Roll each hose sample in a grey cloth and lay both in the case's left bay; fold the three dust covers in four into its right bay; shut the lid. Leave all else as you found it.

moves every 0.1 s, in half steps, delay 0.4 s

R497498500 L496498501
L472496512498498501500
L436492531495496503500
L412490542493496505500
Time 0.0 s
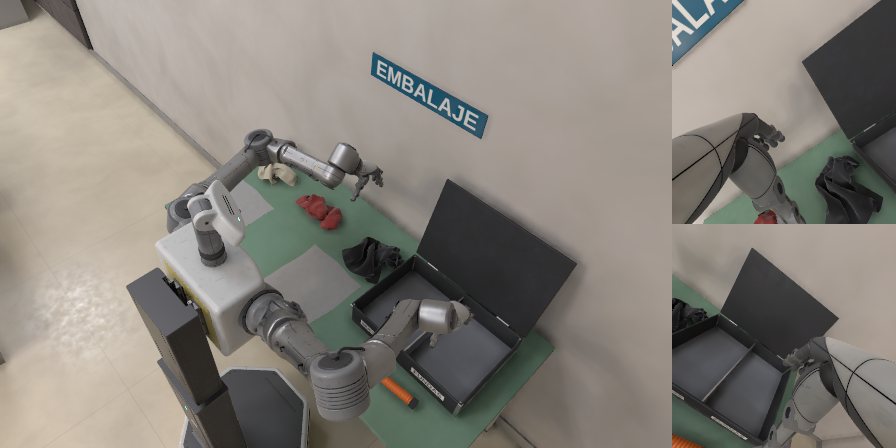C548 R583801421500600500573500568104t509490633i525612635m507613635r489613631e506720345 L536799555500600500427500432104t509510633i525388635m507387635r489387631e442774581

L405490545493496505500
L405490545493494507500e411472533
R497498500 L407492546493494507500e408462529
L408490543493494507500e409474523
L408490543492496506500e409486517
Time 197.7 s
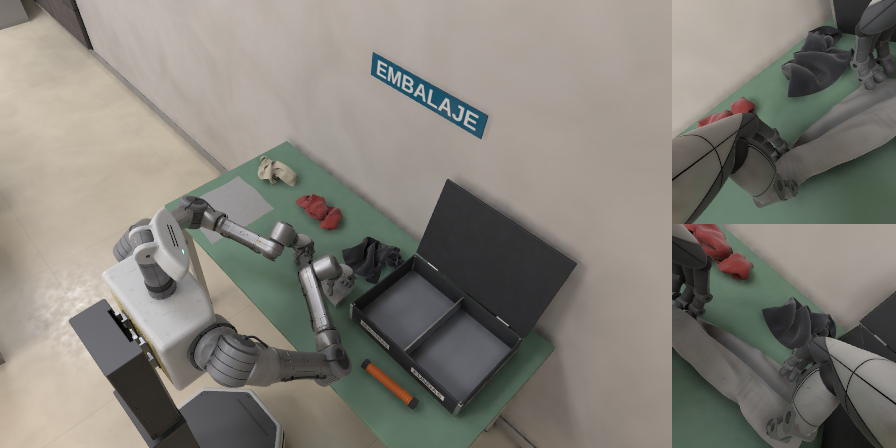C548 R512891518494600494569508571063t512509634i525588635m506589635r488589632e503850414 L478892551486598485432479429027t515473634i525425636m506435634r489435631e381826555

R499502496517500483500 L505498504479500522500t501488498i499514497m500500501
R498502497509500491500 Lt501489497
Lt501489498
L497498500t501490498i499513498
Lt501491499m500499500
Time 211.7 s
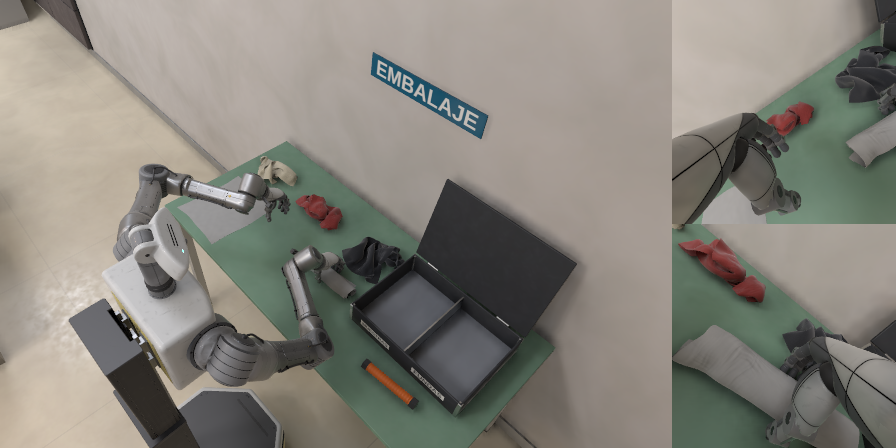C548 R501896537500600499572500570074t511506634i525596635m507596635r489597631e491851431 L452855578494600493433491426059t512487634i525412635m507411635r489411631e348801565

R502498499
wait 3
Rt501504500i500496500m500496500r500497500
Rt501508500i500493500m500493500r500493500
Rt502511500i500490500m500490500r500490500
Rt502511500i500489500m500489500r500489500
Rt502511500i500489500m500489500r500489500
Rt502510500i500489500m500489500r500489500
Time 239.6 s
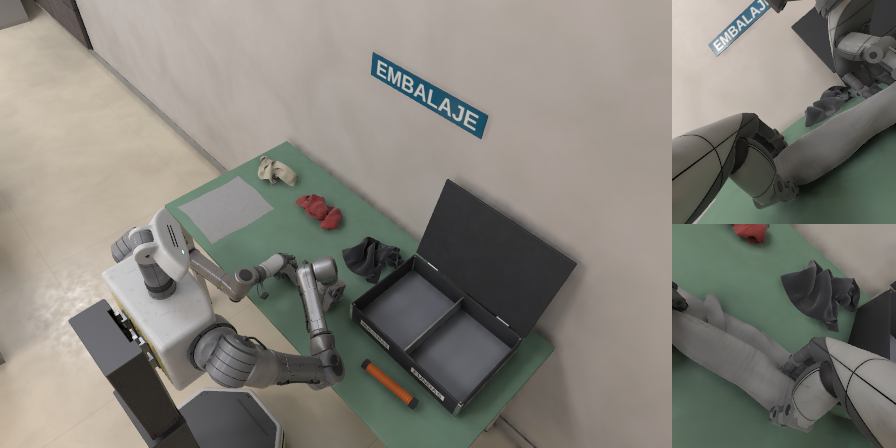C548 R500894505471592472566540564033t514524635i525573636m507573636r489564632e499853415 L465893538540583539440556443032t514476635i525428636m506427636r489437631e351849539

Rt503528492 Lt503474494i498515496m500509497r500499500
Rt503528492 L502496499498500501500t501485497i499506498m500502498r500493501
Rt503528492 L503494500497500502500t500499499i500494499m500493499r500488501
Rt503528492 L503494500497500502500t499506499i500489499m500489499r500483500
R498498497505500497500t503527492 L503496500495500506500t501497500i500499500m500501500r500495499
R494494495514500485500t503527492 L500494500488498514500t500499500i500499500m500501500r500497499
R490492490523500477500t503527492 L499494498481498518500t500501500i500499500m500499500r500497500
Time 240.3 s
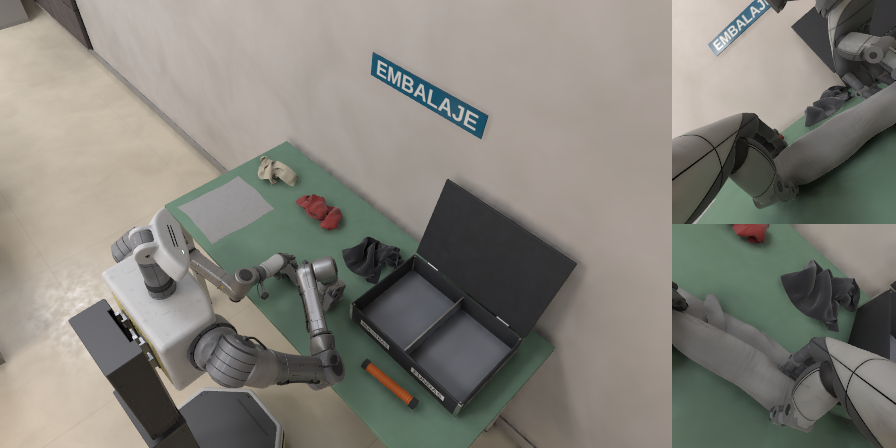C548 R500894505471592472566540564033t514524635i525573636m507573636r489564632e499853415 L466892538540584538440555442032t514476635i525428636m506427636r489433632e351848540

R488494486526500474500t503527492e495518452 L500496497481500521500t499507500i500493500m500492500r500492500e521478522
R489496488526500474500t503527493 L499498496481500521500t498512499i500490500m500490499r500490500
R490496490528500473500t503527493 L500498497481500521500t498511499
R489496488526500472500t503527493 L499498498479500522500t499508499m500496500r500496500
R488498486525500473500t503528493m499490497 L499498498481500521500t500501500
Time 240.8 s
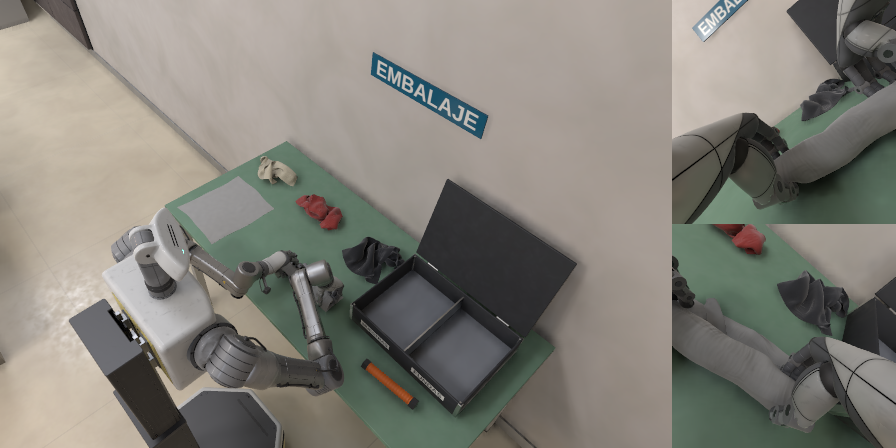C548 R500894504483597484570524567033t514524635i525573636m507573636r489564632e498857407 L466892538530591528435541436040t514477634i525421635m506421636r489421631e354845543

R489498488526500474500t503528493 L499500498481500521500t500498500e528474522
R489498488528500473500t503528492 L499500498481500521500t500497501
R489500488526500472500t503528492e484514460 L500500497481500521500
R489502488526500472500t503528492e483512463 L499500498479500522500t500499500
R490502490528500473500t503528492e480510465 L500500500479500522500t500499500
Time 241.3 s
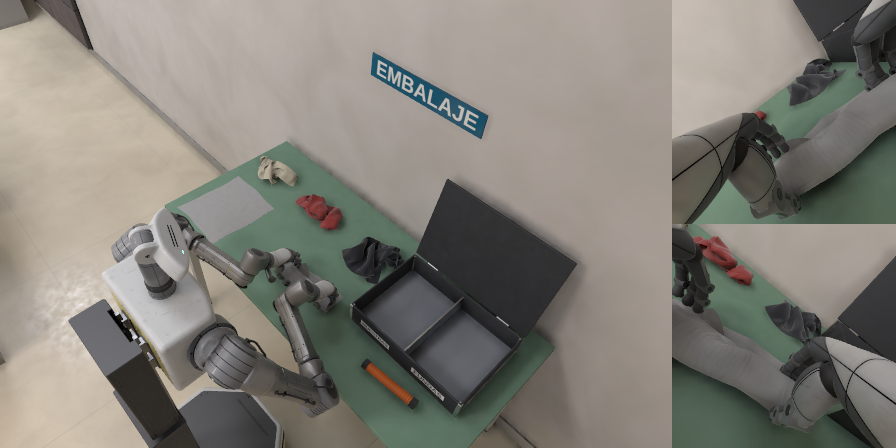C548 R498893502509599508572488569033t514524635i525573636m507573636r489564632e493862394 L465893537511599510429514431060t512489633i525413635m506412635r489412631e360839548

R490502490526500474500t503528492e481510469 L500500500481500521500
R491502491521500478500t503528492 L500500497484500519500
R495502493514500488500t503528492
R499500496505500497500t503528492
R500500497t503528492
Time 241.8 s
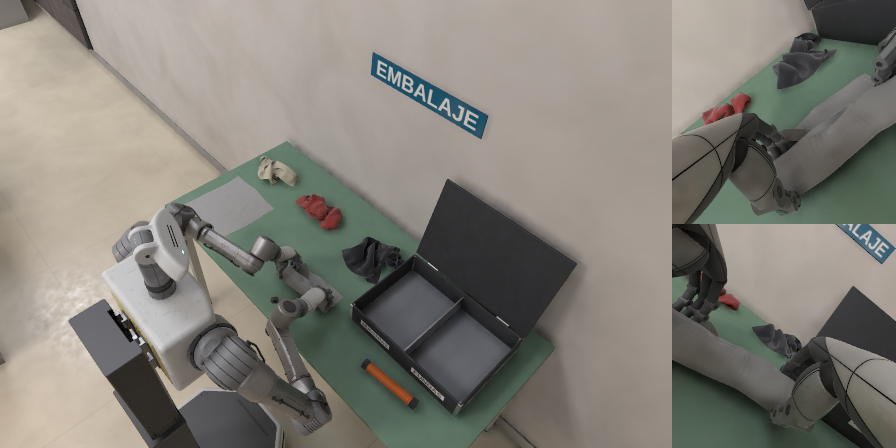C548 R496892501534588532564453561033t514524635i525572636m507572636r489564632e488865384 L464894536490599490429486431058t513486634i525413635m506412636r489412631e367833553

Rt503528492
Rt503528492
Rt503528492 L499498498500500500500t500499500i500501500m500501500r500501500
Rt503528492 L498500497497500502500t501496500i500505500m500505500r500504500
Rt503528492 L495500496495498506500t501495500r500505500
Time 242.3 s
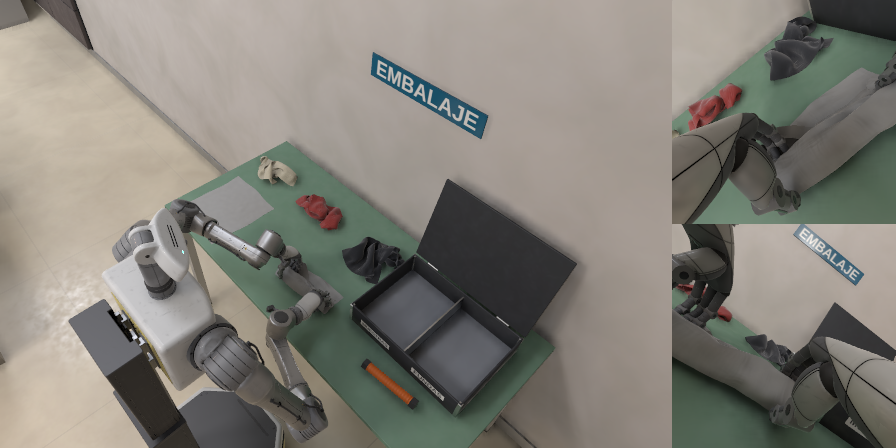C548 R496893500540583539560444557033t514524635i525572636m506572636r489564632e487866382 L464894536484597485430478432058t513486634i525412635m506412636r489412631e369832553

Rt503528492 L495500496491498509500i500505500m500505500r500505500
Rt503528492 L495498496491498509500t501495500i500505500m500506500r500505500
Rt503528492 L498498497491500509500t501493500i500508500m500508500r500507500
Rt503528492 L500500500491500509500t502491500i500510500m500510500r500510500
Rt503528492 L501500502491500509500t502490500i500511500m500511500r500511500
Rt503528492 L502498499493500510500t502490500i500505500m500506500r500505500
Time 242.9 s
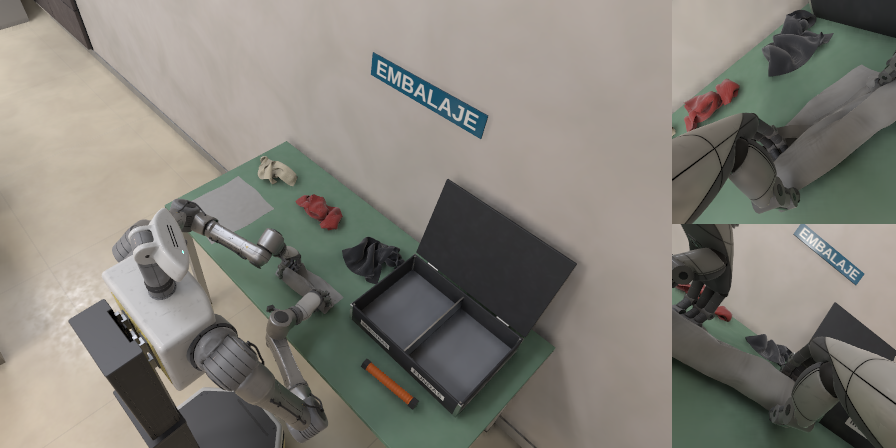C548 R496893500540583539560444557033t514524635i525572636m506572636r489564632e487866382 L463894536480596479432471433048t513482634i525418635m506417636r489417631e370831554

Rt503528492 L500498497495500506500t500500499i500506500m500507499r500505500
Rt503528492 L499498498497500502500t501491498i499506499m500505498r500506500
Rt503528492 Lt502482495i499511497m500508497r500507500
Rt503528492 Lt503473494i498514496m500509497
Rt503528492 Lt503473493
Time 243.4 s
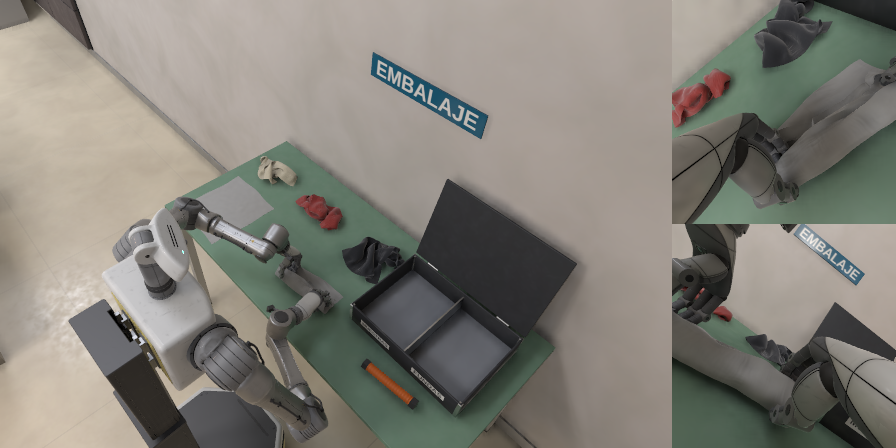C548 R496893500540583539560444557033t514524635i525572636m507573636r489564632e487866382 L463894535472592472435460435033t514477635i525427636m506426637r489429631e373829555

Rt503528492 Lt503473493
Rt503528492 Lt503473494
Rt503528492 Lt503474494
Rt503528492 Lt503473493
Rt503528492 Lt503473493r500502500
R499498498498498501500t502521495i499489497m500494498r500504500 Lt503473493i498515495
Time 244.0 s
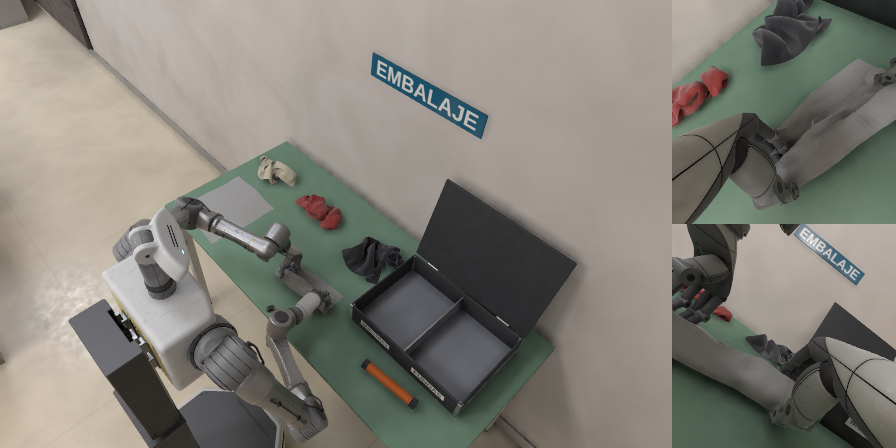C548 R496893500540583539560444557033t514524635i525572636m507573636r489564632e487866382 L463894535471591471435459436032t514477634i525429636m507428636r489435632e373829555

R500496500497498502500t500507498i499501499m500503499r500511500 Lt503473493
R500496500498498504500t499496499i499510499m500510499r500514500 Lt503473493m500510496
R498494501498498504500t501506499i499499499m500499499r500505500 L500498497502500499500t503473493
R500494500490498510500t500502500i500500499m500499500r500503500 L495496493510500490500t503473493
R499494498483500517500t500500499i500501500m500500499r500504500 L490496490522500479500t503473493
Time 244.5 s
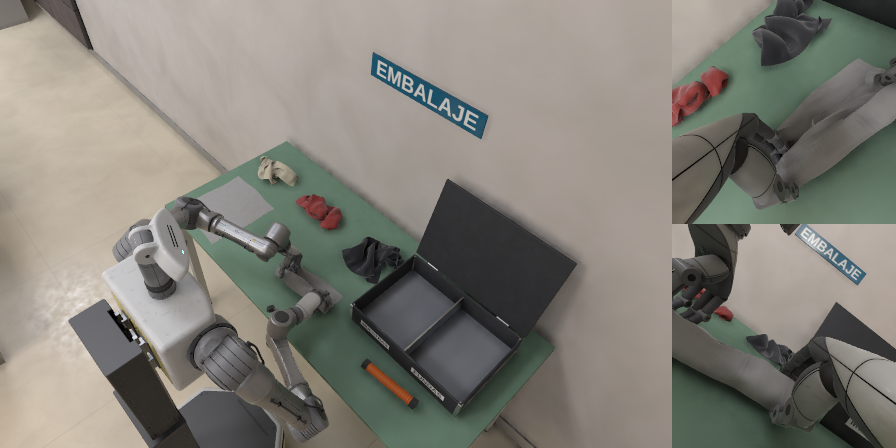C548 R496893500539584538560445559033t514524635i525573636m507573636r489568632e487866382 L463894535471591471435459436032t514477635i526429636m507428636r489437632e373829555

R498496497479500519500t499494499i500508500m500507499r500508500 L489494488528500473500t503473493m499510497
R498498497479500519500t498490499i500511500m500511499r500510500e517490525 L488494486528500473500t503473493e462522488
R499500498481500521500t498488500i500509500m500510500r500509500 L488496486526500474500t503473493e462524485
R500500500479500522500t499493500 L489498488526500472500t503473493e462528481
R499500498478500521500t500498500 L489498488526500472500t503473493
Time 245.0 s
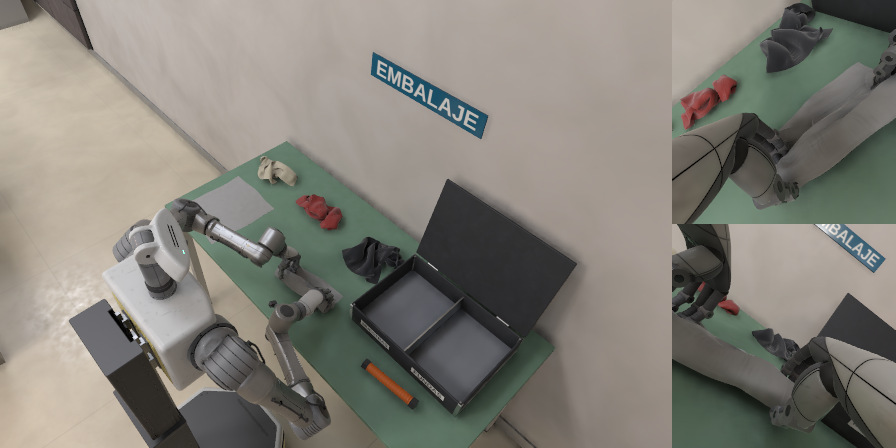C548 R495892500529591529565460565039t514523634i525578635m507578635r488579632e489865385 L462894535483597484431477431032t514477635i525429636m507428636r489437632e368833553

R499498498479500519500 L488496486528500473500t503473493
R499500498479500519500 L489498488528500473500t503473493
R499500498479500519500 L489500488526500472500t503473493
R500500497479500522500 L489498488526500472500t503473493e469526473
R500500497479500522500 L487500489528500473500t503473493e475522476
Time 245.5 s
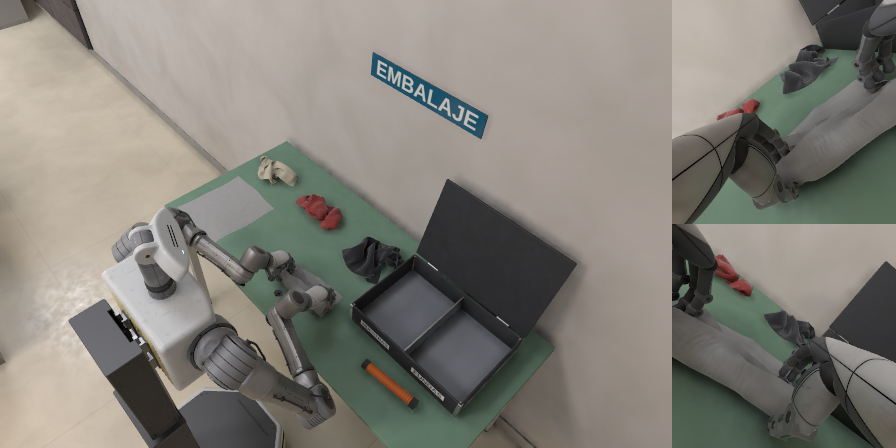C548 R494893499509599510570487570058t513513633i525587635m507588635r488588632e493863392 L460893533508599509430513430032t514477635i525429636m506428636r489437632e357840547

R499502498479500519500 L490502490528500473500t503473493e477522475
R500502500481500518500 L489504488526502474500t503473493e480522475
R499500498486500512500 L493502490517502483500t503473493e488514484
Lt503473493e498506494
L499500498t503473493
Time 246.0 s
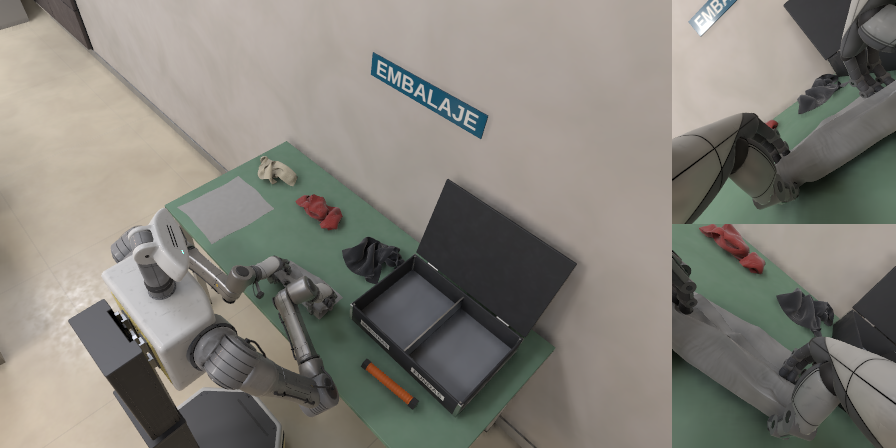C548 R493894498490599490570515570058t513514633i525587635m507588635r488588632e495860400 L458892531533588534438547437032t514477635i525429636m506428636r489437632e349847540

Lt503473493
Lt503473493
Lt503473493
R500498497500500503500t501504500i500497500m500497500r500497500 Lt503473493
R502498499496500505500t501506500i500495500m500496500r500495500 Lt503473493
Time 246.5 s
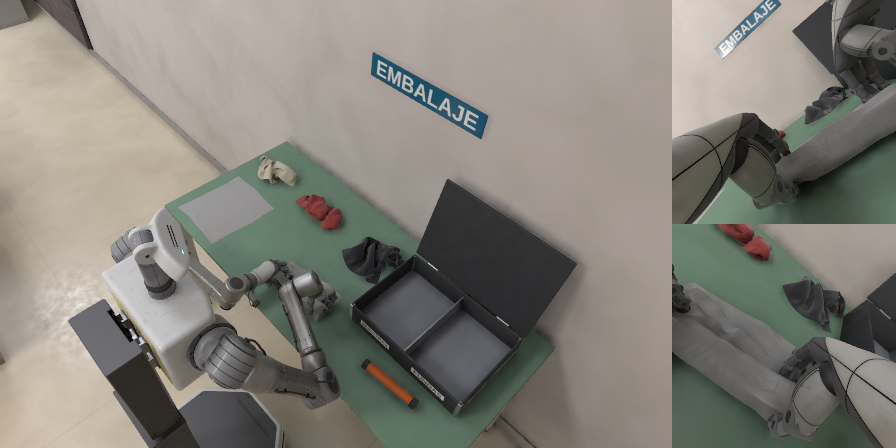C548 R493894498484597484569523569058t513514633i525587635m507588635r488588632e496859403 L458893530539583540441556442032t514477635i525429636m506428636r489437632e348849538

R502498499495500506500r500495500 Lt503473493
R500498500493498507500t501504500i500495500m500496500r500495499 Lt503473493
R500498500491498509500t501505500i500494500m500494500r500493499 Lt503473493
R501500502491500509500t501508500i500491500m500491500r500491500 Lt503473493
R503500500491500509500t501510501i500489500m500489501r500490500 Lt503473493
R502498499490500510500t501509501i500489500m500489501r500490500 Lt503473493
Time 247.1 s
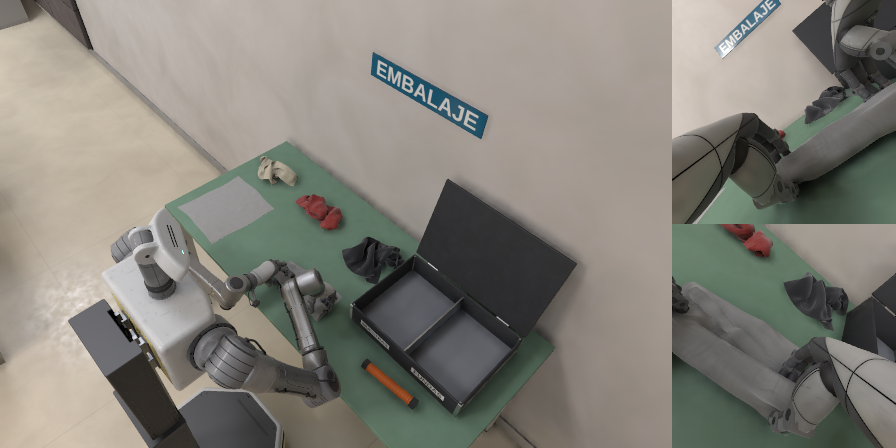C548 R493894498480596480567529568048t513519634i525582635m507584635r488583632e496858405 L458893530539583540441556442032t514477635i525429636m506428636r489437632e348849538

R500498497491500509500t501509500i500494500m500495500r500495500 Lt503473493
Rt500500499i500498499m500494499r500497500 Lt503473493
Rt501512497i499493498m500495498r500496500 Lt503473493
Rt502520495i499488497m500492497r500495500 Lt503473493
Rt503528493i498484496m499491497 Lt503473493
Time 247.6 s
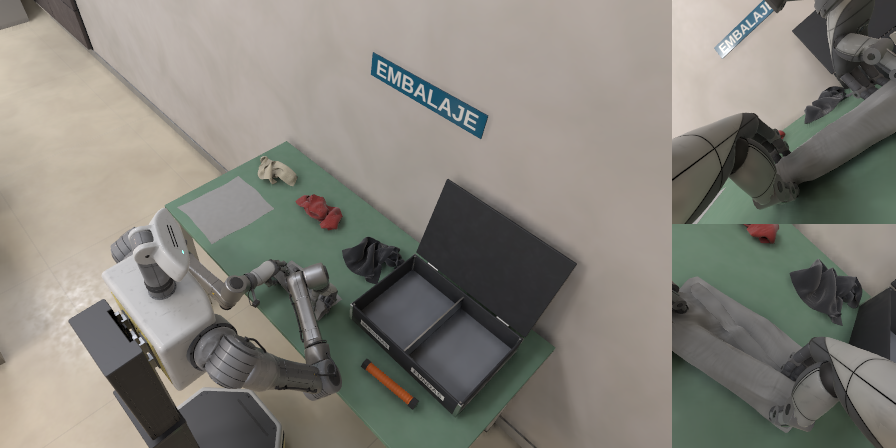C548 R493894498472592471564540565033t514524635i525573636m507574637r489569631e497857409 L458893530539583540441556442032t514477635i526430636m506428636r489437632e347849538

Rt503528493 Lt503473493
Rt503527493 Lt503473493
Rt503527493 Lt503473493
Rt503527493 Lt503473493
Rt503527493 L500498497500498500500t503475494i498512497m500509497r500498500
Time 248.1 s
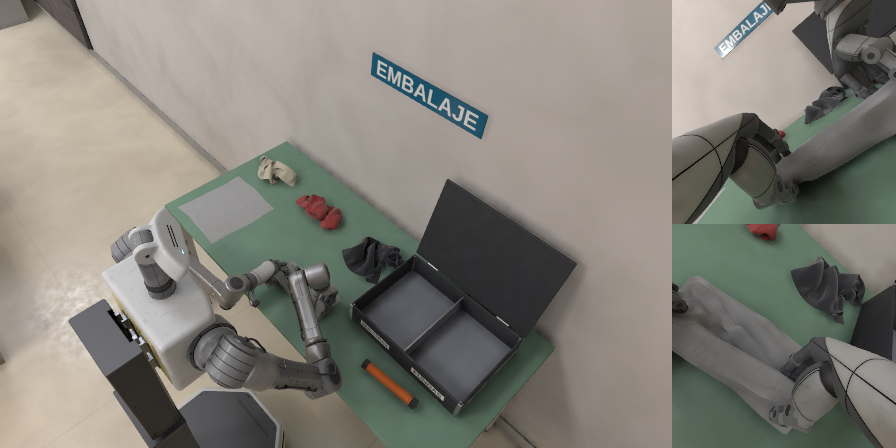C548 R493894498471591471564541565032t514524635i525572636m506573636r489564631e497856409 L458893530539583540441556442032t514477635i526430636m506428636r489437632e347849538

Rt503527493 L502496499498498501500t501486497i499503498m500501498r500491500
Rt503527493 L502496499497498502500t500499499i499492500m500492499r500486500
Rt503527493 L500494500495496503500t499505499i499487499m500489499r500482500
R498498497505500494500t503527492 L500494500492496506500t500498500i500498500m500500499r500495500
R494496492516498484500t503527492 L500494497486498512500t500501500i500499500m500501500r500497500
R492494489524498475500t503527492 L499496498481500518500t500502500i500498500m500499500r500497500e513484518
R489494488528500473500t503527492 L498496497481500521500t499507500i500492500m500492500r500492500
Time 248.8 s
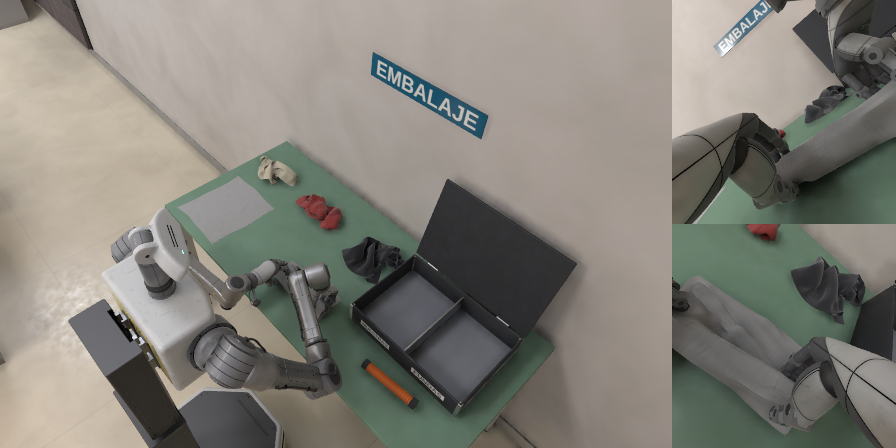C548 R493894498471591471564541565032t514525635i525572636m506573636r489564631e497856409 L458893530538584539441554440035t514475634i525425635m507423635r489427632e348850538

R489496488528500473500t503527492 L499498496481500521500t498510500i500491500m500490500r500491500
R489498488526498474500t503527492e493512451 L500500497478500521500t499506500
R489498488526498474500t503527492e491512453 L499498498478500521500m500497500
R491498487529500475500t503527492e484514453 L499498498479500519500
R489498488529500475500t503527492e481514452 L499500498481500521500
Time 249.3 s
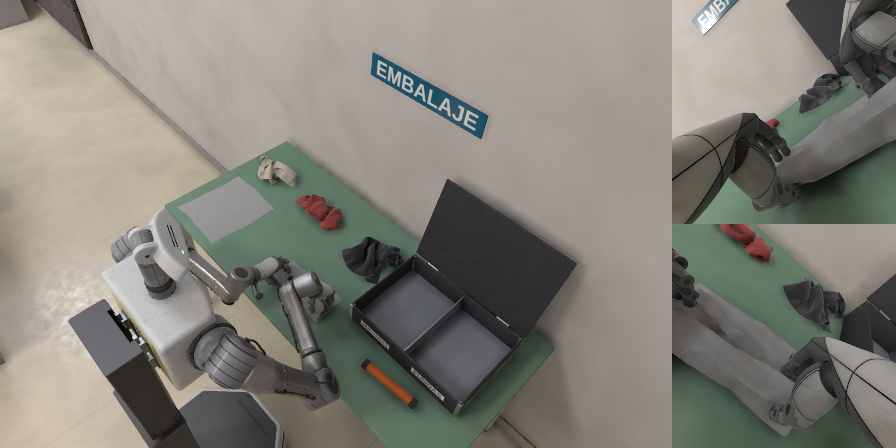C548 R492893497489599489569515571032t514525635i525572636m506573636r489564631e494861398 L457893530524594526435535432048t513481634i525417635m507417635r489416632e351847541

R489498488528500473500t503527492e479512456 L500500497481500521500
R491498487528500473500t503527492e478512459 L499500498479500519500
R492500489528500473500t503527492e480512461 L499500498479500519500
R490502490528500473500t503526492m500489496e480510465 L499500498479500522500
R490504490527500476500t503526492e481506469 L499502498479500522500
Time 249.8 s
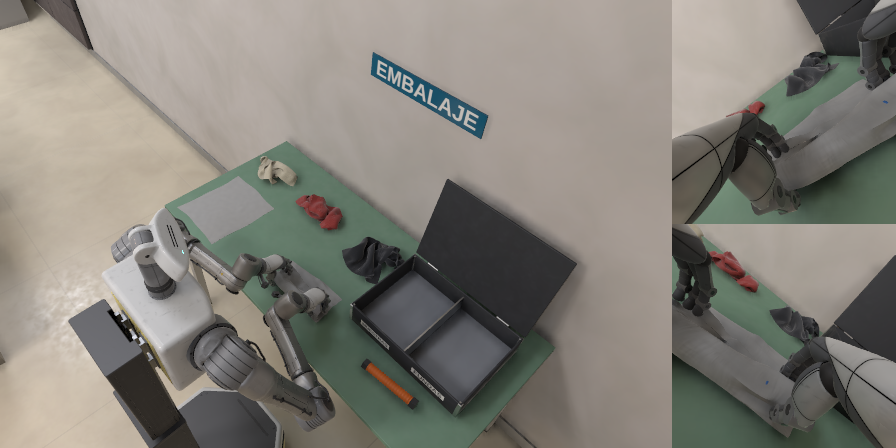C548 R491893496514598514568480571031t514525635i525572636m506574637r489564631e490864385 L456894529505600505431508428057t513486634i525413635m507412635r489412632e356842546

R493504490522500479500t503526493 L499500498484500516500
R497504495512500489500t503526493 L499498498493500507500
Rt503526493 L499498498
Rt503526493 L500498500500500500500
R500498497t503526493
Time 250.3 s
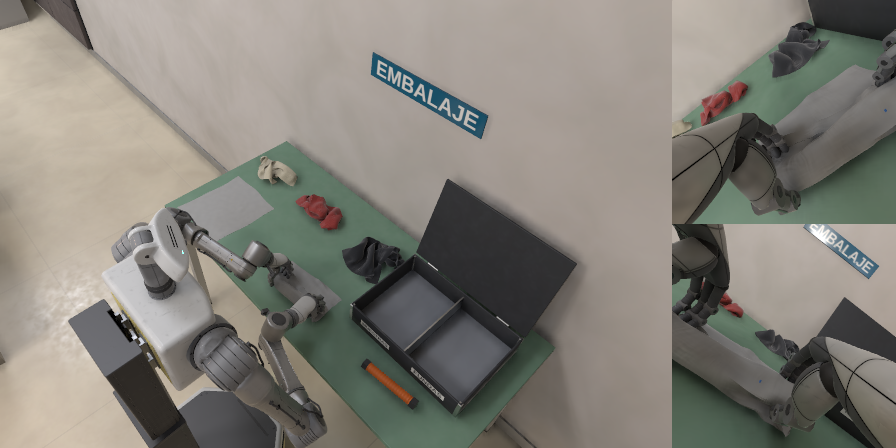C548 R489893494536585538559447561031t514526635i525572636m506574637r489564631e485867376 L455894528486598486432480429057t513486634i525413635m507412635r489412632e362837550

R500498497t503526493
Rt503526493
Rt503526493 Lt500499500
Rt503526493 L498500497497500502500t501495500i500504500m500504500r500504500
Rt503526493 L497500495492498506500t501494500i500505500m500505500r500505500
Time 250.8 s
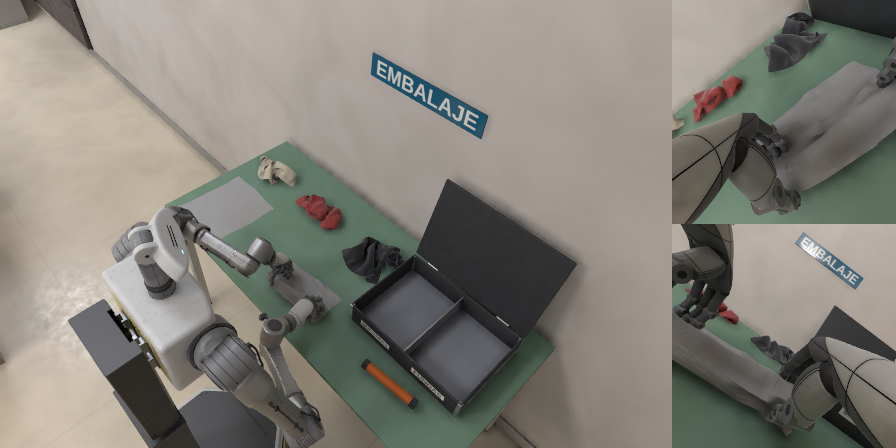C548 R489893494539583541558444560031t514526635i525571636m506574637r489564631e484867375 L456894528484597484432478430057t513486634i525413635m507412635r489412632e362837550

Rt503526493 L496498498491496509500i500505500m500505500r500505500
Rt503526493 L496498498491496509500t501496500i500505500m500505500r500505500
Rt503526493 L498500497490498510500t501494500i500507500m500507500r500507500
Rt503526493 L499498498490500510500t501491500i500510500m500509500r500509500
Rt503526493 L500498500491500509500t502490500i500511500m500511500r500511500
Rt503526493 L501500502491500509500t502489500i500505500m500510500r500506500
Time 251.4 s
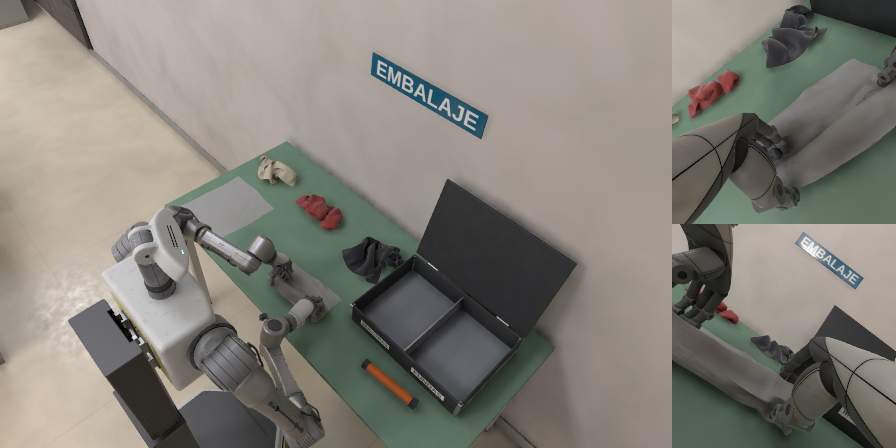C548 R489893494539583541558444560031t514526635i525571636m506574637r489564631e484867375 L455894527480596478435471430047t513481634i525418635m507417635r489417632e364836551

Rt503526493 L500500500493500507500t500500499i500506500m500506500r500506500
Rt503526493 Lt501496499i500504499m500502499r500505500
Rt503526493 Lt502486497i499509498m500505498r500506500
Rt503526493 Lt502477495i499512496m499507497
Rt503526493 Lt503473493i498514496m499508497
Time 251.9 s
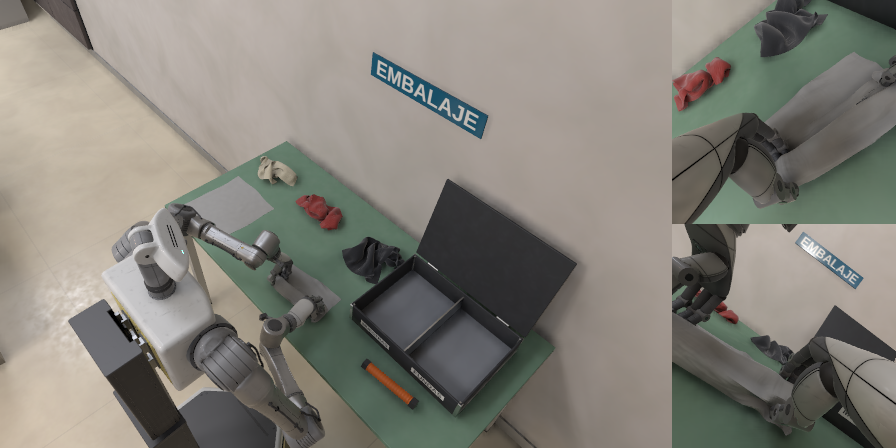C548 R489893494539583541558444560031t514526635i525571636m506574637r489564631e484867375 L455894527473591469438459433033t514476635i525427636m507427636r489429632e367834552

Rt503526493 Lt503473493
Rt503526493 Lt503473493
Rt503526493 Lt503474493
Rt503526493 Lt503474493
Rt502522494i499489497m500492497r500502500 Lt503474493
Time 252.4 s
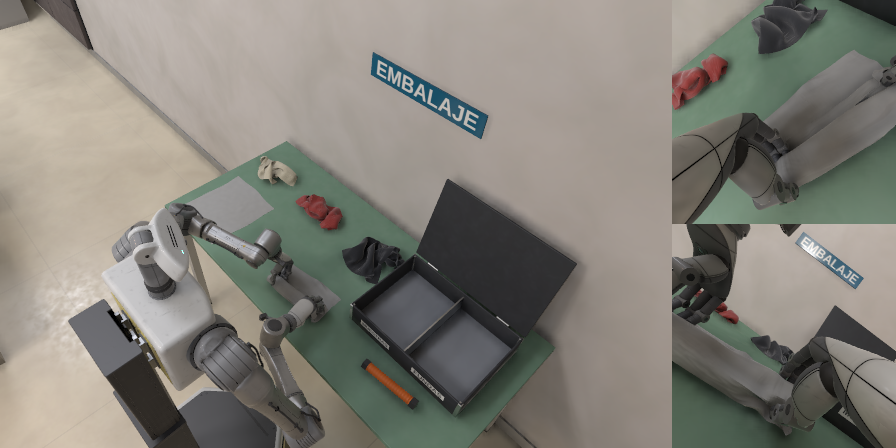C548 R489893494539583541558444560031t514526635i525571636m506574637r489564631e484867375 L454894527472591469439458433032t514476634i525428636m506428636r489435632e367835552

Rt501510497i500499498m500499498r500510501 Lt503474493
R499496498500498500500t499496499i500509499m500507498r500515500 Lt503474493
Rt499492500i500512500m500509499r500512500 Lt503474493
R499496498t498490500i500512500m500509499r500512499 L499498496503500498500t503474493
R497496500500498500500t499497500i500502500m500501500r500503500 L497496495509500491500t503474493
R497496500498498501500t500499500i500499500m500499500r500503500 L495496493514500488500t503474493e484504499
R498496497497498502500t500497500i500502500m500502500r500504500 L493498493515500487500t502475494
